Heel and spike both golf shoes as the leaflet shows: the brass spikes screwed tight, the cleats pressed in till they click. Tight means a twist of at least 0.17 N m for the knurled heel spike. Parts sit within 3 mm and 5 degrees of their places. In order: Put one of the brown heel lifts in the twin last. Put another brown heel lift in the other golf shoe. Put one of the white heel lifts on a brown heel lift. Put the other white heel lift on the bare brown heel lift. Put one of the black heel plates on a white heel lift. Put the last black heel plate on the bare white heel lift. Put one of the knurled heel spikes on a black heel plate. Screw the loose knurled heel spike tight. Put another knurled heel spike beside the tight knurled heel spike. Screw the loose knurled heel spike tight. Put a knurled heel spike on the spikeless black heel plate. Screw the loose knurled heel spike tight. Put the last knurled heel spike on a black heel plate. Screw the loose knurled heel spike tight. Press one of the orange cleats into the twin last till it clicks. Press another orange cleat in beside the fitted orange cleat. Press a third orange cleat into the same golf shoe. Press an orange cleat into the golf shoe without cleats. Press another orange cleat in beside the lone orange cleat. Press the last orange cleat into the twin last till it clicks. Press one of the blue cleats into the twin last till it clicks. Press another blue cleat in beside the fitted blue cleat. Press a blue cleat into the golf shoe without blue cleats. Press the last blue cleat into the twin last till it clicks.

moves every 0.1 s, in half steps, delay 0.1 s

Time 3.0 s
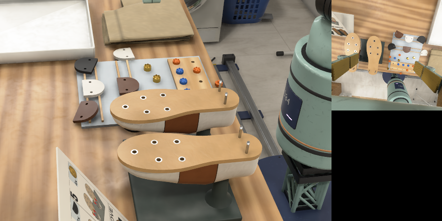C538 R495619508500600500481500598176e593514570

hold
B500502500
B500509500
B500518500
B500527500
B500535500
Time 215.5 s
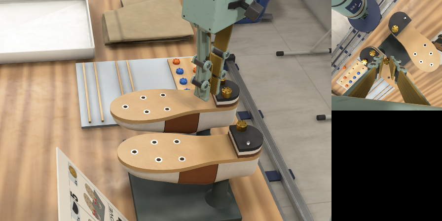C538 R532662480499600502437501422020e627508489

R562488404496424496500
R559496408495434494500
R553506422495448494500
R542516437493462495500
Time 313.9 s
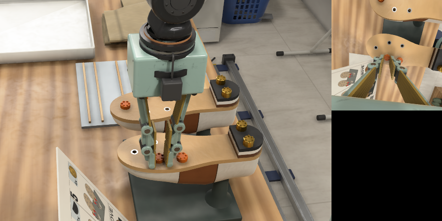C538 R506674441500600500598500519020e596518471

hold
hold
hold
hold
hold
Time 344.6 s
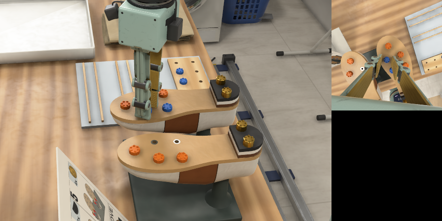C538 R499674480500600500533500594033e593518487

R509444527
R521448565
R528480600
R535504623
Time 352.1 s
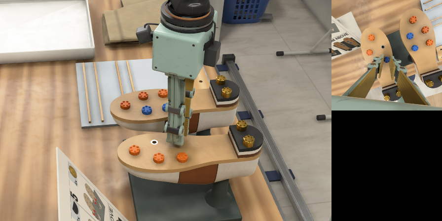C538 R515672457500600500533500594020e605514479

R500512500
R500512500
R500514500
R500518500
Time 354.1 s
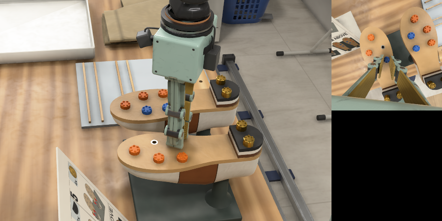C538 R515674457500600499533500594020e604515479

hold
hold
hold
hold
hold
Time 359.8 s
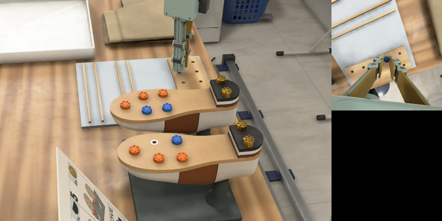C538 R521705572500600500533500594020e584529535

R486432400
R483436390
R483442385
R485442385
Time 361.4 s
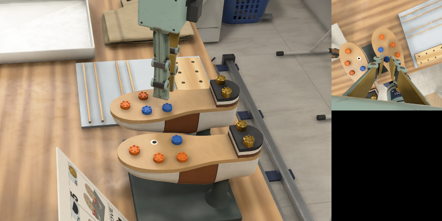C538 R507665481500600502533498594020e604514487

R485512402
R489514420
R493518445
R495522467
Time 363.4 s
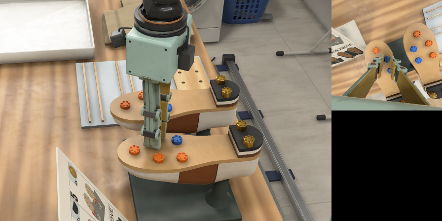C538 R504674456500600500533500594020e595518478

R500520500
R498520501
hold
R498516501
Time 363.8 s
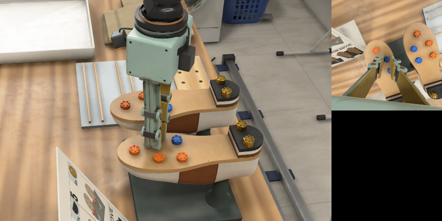C538 R504674456500600500533500594020e595518477

R500512500
R500508500
R498502501
R498498501
R498494501
hold
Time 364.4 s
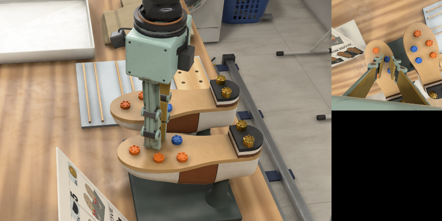C538 R504674456500600500533500594020e595518477

hold
R500500500
hold
hold
hold
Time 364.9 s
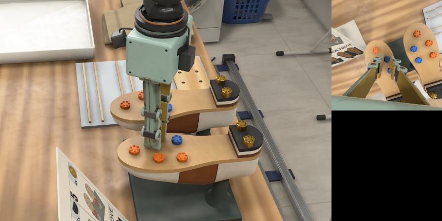C538 R504674456500600500533500594020e596518477

R500500500500500500513
R500500500500500500500
hold
hold
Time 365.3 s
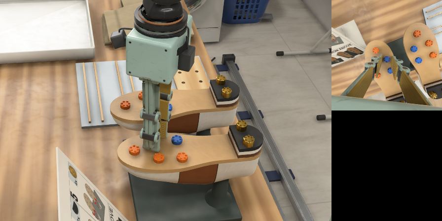C538 R504674456500600500533500594033e595518477

hold
hold
R500468504
R499438512
R498420541
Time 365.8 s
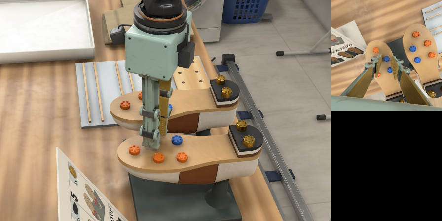C538 R504670456500600500533500594033e597517478

R494430572
R493446593
R494460595
R493474584
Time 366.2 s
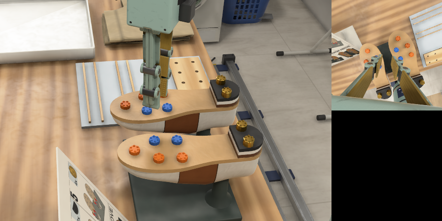C538 R503656471500600499533502594033e605514484

R495478572
R497482553
R497488539
R497494521
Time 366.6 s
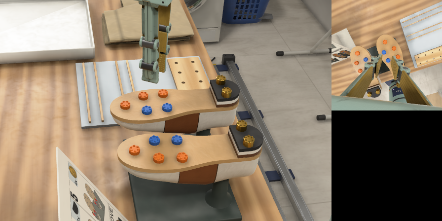C538 R502652484500600498533502594033e607513490

hold
hold
hold
hold
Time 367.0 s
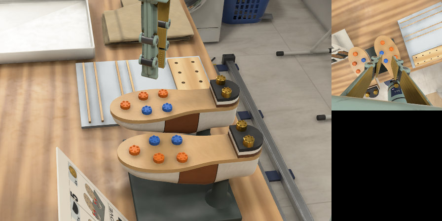C538 R502652486500600499533500594033e607513490

hold
hold
hold
hold
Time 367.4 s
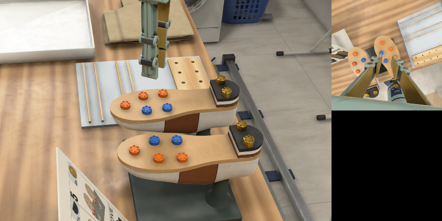C538 R502652486500600500533500594033e607513490

hold
hold
hold
hold
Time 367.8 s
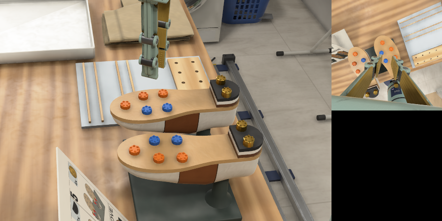C538 R502652486500600500533500594033e607513490

done
